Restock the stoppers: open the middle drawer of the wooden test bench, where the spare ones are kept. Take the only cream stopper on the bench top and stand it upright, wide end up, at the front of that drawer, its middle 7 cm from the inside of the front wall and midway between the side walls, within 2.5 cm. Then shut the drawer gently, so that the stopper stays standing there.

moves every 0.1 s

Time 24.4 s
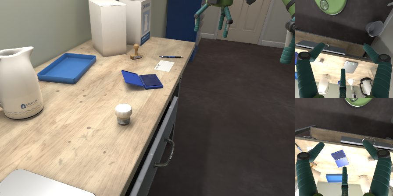C532 R559548441500600500539500408102e621509468 L564527320500600500539500408102e627497307

R500500500500500500494
R499506499499499501500
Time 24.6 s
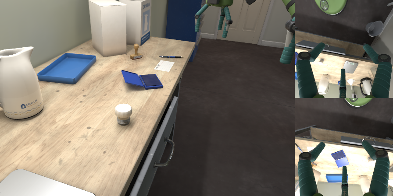C532 R559548441500600500539500408096e621509468 L564527320500600500539500408102e627497307

R499517496499497503486
R498533491497493505500
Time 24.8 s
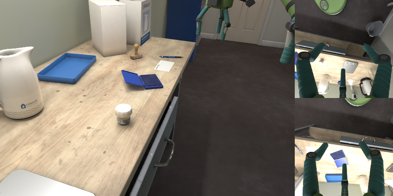C532 R559551441498600500541500409085e621510468 L564527320500600500539500408102e627497307

R497550487497490508486
R495561481497487510500e504534520
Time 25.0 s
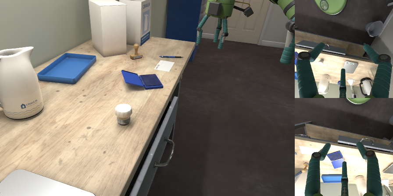C532 R558559439494600498546500411073e622514471 L564527320500600500539500408102e627497307

R493568477498486512489e504531517
R492569472500485513500
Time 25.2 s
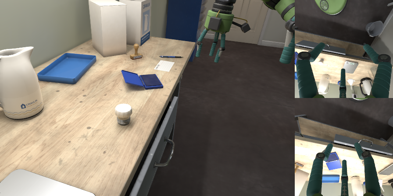C532 R557570435488599496552503415064e622519474 L564527320500600500539500408102e627497307

R491569469502486514493
R490567465506486514500
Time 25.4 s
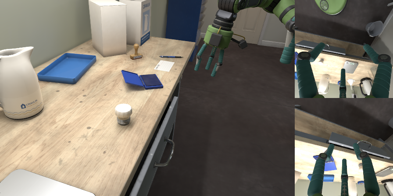C532 R556581430481598496559508419057e622523476 L564527320500600500539500408102e627497307

R489565462509486515497
R489555463511488514500
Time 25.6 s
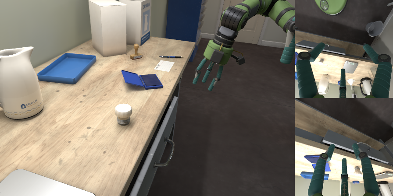C532 R554591424473596500564517425054e617526476 L564527320500600500539500408102e627497307

R490542468511491512500
R491531473510493511500
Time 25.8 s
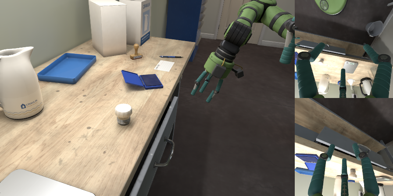C532 R552598419467594504566526430054e610532476 L564527320500600500539500408102e627497307

R492525477509495509500
R491524478510496509500e462608483
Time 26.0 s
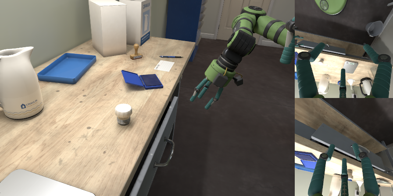C532 R551602415462592507567533434054e604543475 L564527320500600500539500408102e627497307

R490523477511497510500
R489523473514497511500
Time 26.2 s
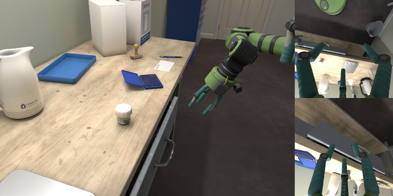C532 R550606412457590512566540436054e598561472 L564527320500600500539500408102e627497307

R488524467516495512500e465573451
R488526463518495513500e464552448
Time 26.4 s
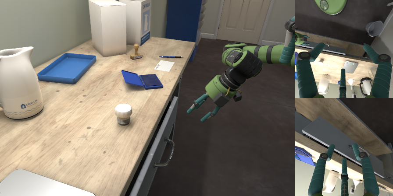C532 R548610407451585518565549442054e593575465 L564527320500600500539500408102e627497307

R488525463518494513500e464526452
R489523466517495512500e462504457
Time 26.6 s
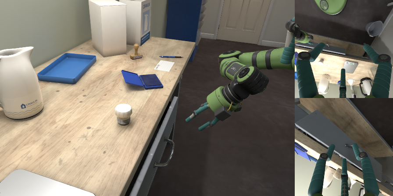C532 R546614401445580525562559449054e587581456 L564527320500600500539500408102e627497307

R489521469516495511497e461488459
R490521471515495511500e461479458
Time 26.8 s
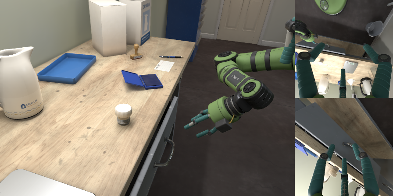C532 R544617396440574530560567456051e581581450 L564527320500600500539500408102e627497307

R490522471515495511500e461475453
R490523471515495511500e462473445
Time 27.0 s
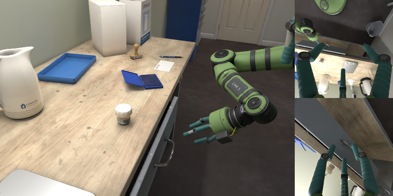C532 R543621391434567534556574463051e575577443 L564527320500600500539500408102e627497307

R488525469517495512500e464475434
R488525468518494512500e470479427
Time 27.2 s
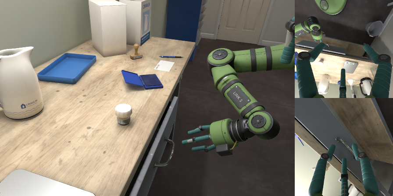C532 R541625386429559538552581471051e569573433 L564527320500600500539500408102e627497307

R489521471516495511500e480488433
R491516477512496509500e489494447
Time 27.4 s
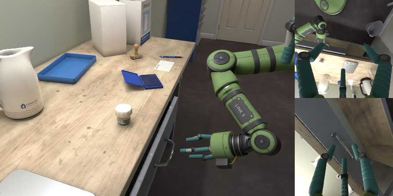C532 R539628381424551541547586481051e565570421 L564527320500600500539500408102e627497307

R495510486507497505500e495497467
Re498499485
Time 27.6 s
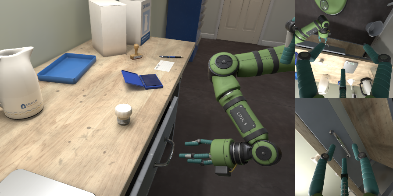C532 R538630379422546542544588485051e564570414 L564527320500600500539500408102e627497307

hold
R500501500500500500500
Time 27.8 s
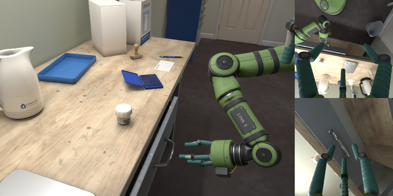C532 R538630378422546542545588485051e564570413 L564527320500600500540500408102e627497307

R500500500
hold
R496500502
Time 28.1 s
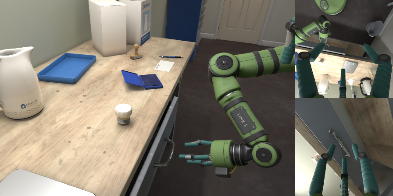C532 R538630378422546542544588485051e564570413 L564527320500600500539500408102e627497307

R487500505
R477501509
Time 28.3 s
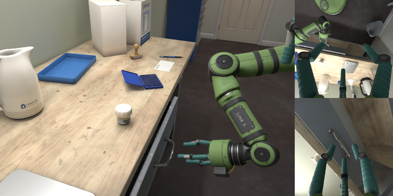C532 R536630379422546542544588485051e564570413 L564527320500600500539500408102e627497307

R469504513
R469509514
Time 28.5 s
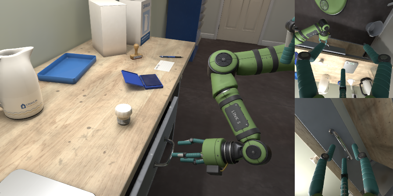C532 R531631381422546542544588485051e564569415 L564527320500600500539500408102e627497307

R472512513
R480513510
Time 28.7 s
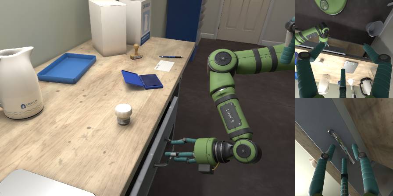C532 R527633383422546542544588485051e564568417 L564527320500600500539500408102e627497307

R487510507
R493507504500500500460
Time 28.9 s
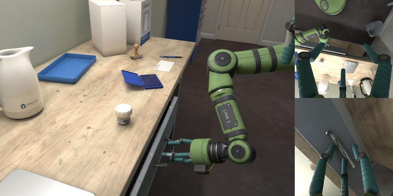C532 R525634384422546542544588485050e564569418 L564527320500600500539500408102e627497307

R496504502500500500460
R498503501500500500460
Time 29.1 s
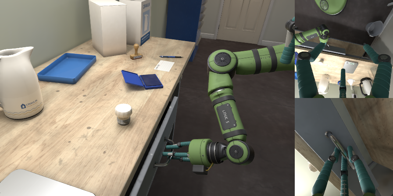C532 R524635385422546542544589485019e564569418 L564527320500600500539500408102e627497307

R499501500500500500475
hold
hold
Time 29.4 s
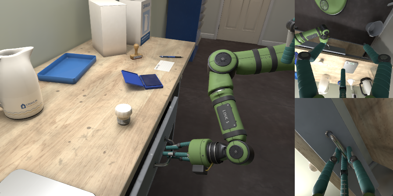C532 R524635385422546542544589485019e564569418 L564527320500600500539500408102e627497307

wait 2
R508502498
R518502495
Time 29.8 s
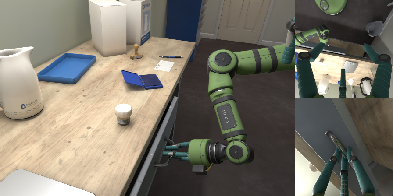C532 R524635385422546542544589485019e564569418 L564527320500600500539500408102e627497307

R533502489499500498500e500505491
R546502485499500496500e500507487
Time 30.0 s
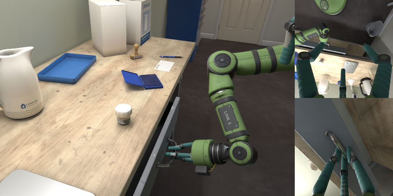C532 R527635383422546542544589485019e564570417 L564527320500600500539500408102e627497307

R555503482498499494500
R560503480497499491500e500505478
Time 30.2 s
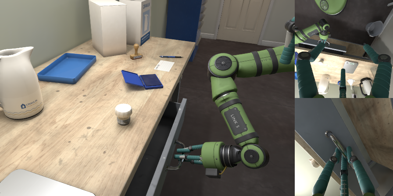C532 R535635381422546542544588485019e564572414 L564527320500600500539500408102e627497307

R560503480497499490500e497494470
R557503481497500489500e496486463
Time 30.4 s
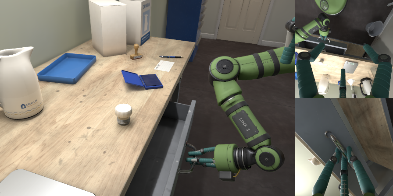C532 R545635378423550541548587484019e564572410 L564527320500600500539500408102e627497307

R547503485497500490500e497485466
R536503489498501491500e498488474
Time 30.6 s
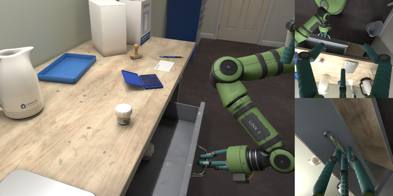C532 R553635375425553540551584483019e564570404 L564527320500600500539500408102e627497307

R522503494e499493484
hold
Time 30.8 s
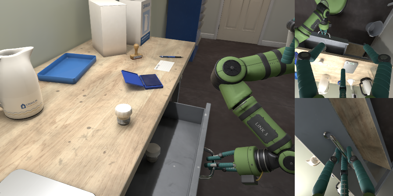C532 R557635373427556539553583482019e564568400 L564527320500600500540500408102e627497307

hold
hold
